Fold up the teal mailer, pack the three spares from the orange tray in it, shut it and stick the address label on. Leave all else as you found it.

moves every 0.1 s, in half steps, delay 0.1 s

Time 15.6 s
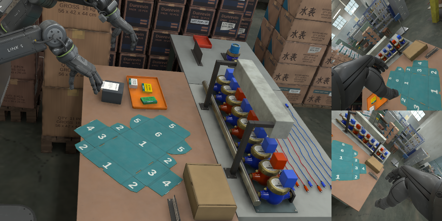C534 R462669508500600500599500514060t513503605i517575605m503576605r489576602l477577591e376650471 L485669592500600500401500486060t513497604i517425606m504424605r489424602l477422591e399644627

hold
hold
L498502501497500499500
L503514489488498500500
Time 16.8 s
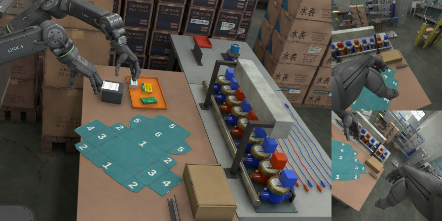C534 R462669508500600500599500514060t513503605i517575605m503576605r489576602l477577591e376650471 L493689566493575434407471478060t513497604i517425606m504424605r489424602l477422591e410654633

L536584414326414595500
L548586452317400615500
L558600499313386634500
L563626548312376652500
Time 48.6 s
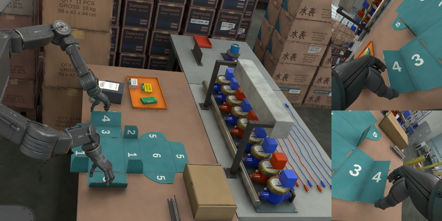C534 R481787534487598484598511484062t513503605i513579604m503576605r489576602l477577591e435707483 L464787649482598512411489457063t513497604i513421604m503424605r489424603l477424591e405709685

R493506537i508489501e513498525 L503504463i508511501e522498479
R495510508i507490501 L498510492i507510501
R497512480i505491502 L491510520
R502506442 L484506557i503508501
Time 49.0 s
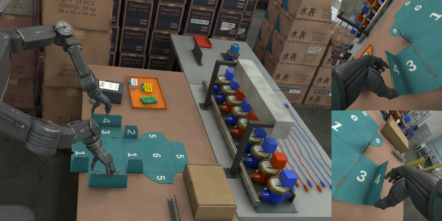C534 R481785540487598485598510485060t513503605i521574605m503576605r489576602l477577591e437706487 L466785643483598511410489458060t513497604i522426605m503424605r489424603l477424591e408707682

R504502415 L480500583i500507501
R504500422 L481500573i499506501
Ri500496500 L486496546
Ri497505499 L491492520i497495500
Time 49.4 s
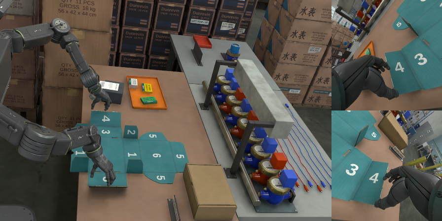C534 R482786529485598485598513486056t513503605i523568606m503576605r489576602l477577591e433706479 L464785654481598510410487459057t513497604i522432606m503424605r489424603l477424591e402707688

Ri496507499 Li496493499
Ri496506499
Ri497503500
hold
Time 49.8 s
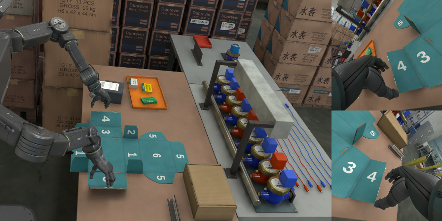C534 R482785528484598485598513486060t513503605i519575605m503576605r489576602l477577591e432706477 L463785655481598510410486459060t513497604i518425605m503424605r489424603l477424591e400707689

hold
R501502486501476502500t500494500i500507500m500507500r500506500l500505498e490494487 L507490493498522497500
R503506475505454504500t500488499i500512499m500512500r500512500l500508496e477494470 L520480487495546496500
R506508461506434506500t500484496i500516496m500516498r500514498l500512494e464492457 L529472482491566494500e490488506
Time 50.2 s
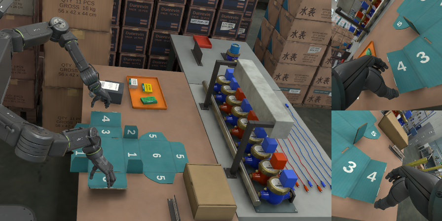C534 R482785527485598484599514491068t513499605i518580606m503580605r489580602l477580590e431705477 L464784655481598511408487463060t513497604i518425605m503424605r489424603l477424591e400707689

R506510456506428506500t500483493i500516493m500516495r500515496l500513491e460496454 L532470480490574492500e483482511
R506510456506424506500t501483491i500516491m500516492r500518491l499515489e461510456 L533470477489576490500
R507508458506424506500t498483489i500516489m500518488r500516490l498515487e463514459 L535470473489578490500
R509508457506424506500t499488490i500513491e470510467 L536474459490578492500
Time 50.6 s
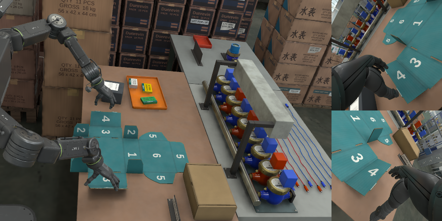C534 R483787521487597482594518529081t513478597i518600597m503600599r489601596l477595581e425705470 L469780652489599512401489501060t513497604i518425605m503424605r489424603l477424591e397704691

R508508455506424506500r500508494e477504479 L539482441489578493500e511488491
R509508454506424506500t501498497i500503497l499504496 L541492418488578496500
R510508456507424503500m500501499l499503496 L541498399488578496500
R512506455507422503500 L543502387489578497500
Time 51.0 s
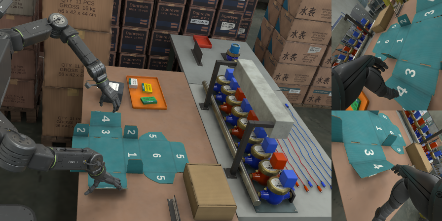C534 R485789514491598480574520564081t513469589i518610590m503611591r489611588l475603572e421706466 L475778642496600509410493543060t513497604i518425605m503424605r489424603l477424591e399702689

R510508456508422505500 L541506380487576498500
R509508457508422505500 L541512380487574498500
R507508458508422505500 L539522384487568498500
R506510461508424505500 L536542391490554499500
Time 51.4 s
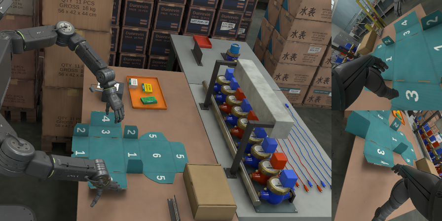C534 R487790506496598481541519589081t513469589i518610589m503611591r489611588l474605571e420710465 L483779624499600504434496575060t513497604i518425605m503424605r489424603l477424591e410707681

R505516466508426505500e532530537 L530564399492540498500e560572411
R504532479505438504500 L525586412494524499500
R501550497502450503500 L523600423
R495566526499468503500 L516602438
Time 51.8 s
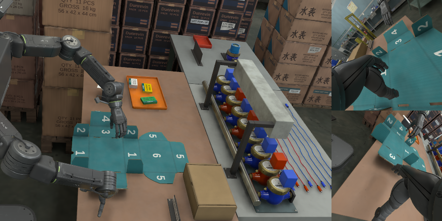C534 R489793501500599484505516599081t513469589i518610589m503611591r489611588l474605571e424715469 L488789608499600500452499587060t513497604i518425605m503424605r489424603l477424591e419717668

R491572550 L512594455
R490554548497492499500 L505580474
R491532539 L502564487
R490516544500500500500 L497542495
